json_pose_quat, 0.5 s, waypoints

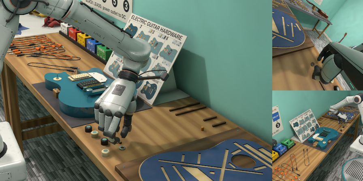R 473 -170 827, -5 -4 -100, -80 -60 7, 11, tips 24 44 154, 25 90 157, 9 62 105, -14 57 94, -30 55 85. Base. Camera 3 -1236 1520, 40 82 -41, 90 -43 2
{"arm": {"position": [0.473, -0.170, 0.827], "rotation": [0.029, 0.895, -0.445, -0.015], "gripper": 0.011, "thumb": [0.024, 0.044, 0.154], "index": [0.025, 0.090, 0.157], "middle": [0.009, 0.062, 0.105], "ring": [-0.014, 0.057, 0.094], "little": [-0.030, 0.055, 0.085]}, "base": [0.000, 0.000, 0.000]}

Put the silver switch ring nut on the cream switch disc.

{"arm": {"position": [0.476, -0.181, 0.796], "rotation": [0.032, 0.888, -0.458, -0.015], "gripper": 0.010, "thumb": [0.024, 0.044, 0.155], "index": [0.025, 0.089, 0.157], "middle": [0.009, 0.061, 0.105], "little": [-0.030, 0.055, 0.084]}}
